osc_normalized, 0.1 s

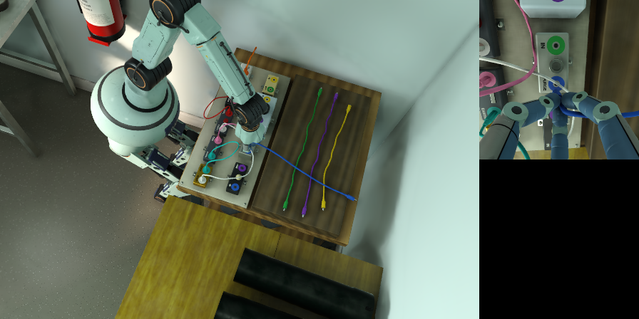R 359 -100 895, 6 9 -99, 86 -51 1, 3, tips 0 -7 148, 9 7 148, -8 6 148. Base. Camera 441 -784 2196, -7 43 -90, 95 31 8

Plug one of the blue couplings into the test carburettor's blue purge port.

[0.002, 0.004, -0.004, 0.000, 0.000, 0.000, 1.00, 0.000, 0.000, 0.000, 0.000, 0.000, 0.000, 0.000, 0.000, 0.000, 0.000, 0.000, 0.000]
